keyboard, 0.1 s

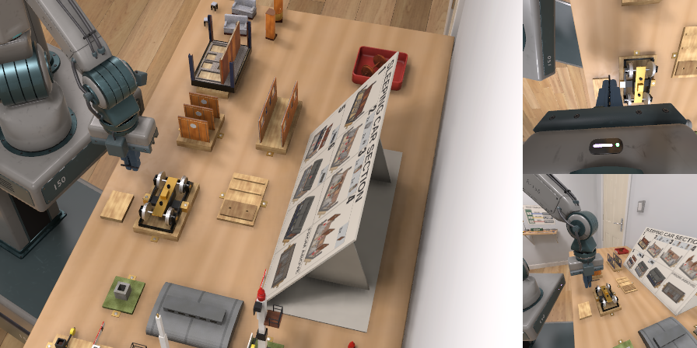R -256 1098 935, 2 100 7, 97 0 -24, 2. Camera 1190, -1 77 64, 100 1 0

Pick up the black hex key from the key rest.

> d11 r1 s3 k7 j2 x2
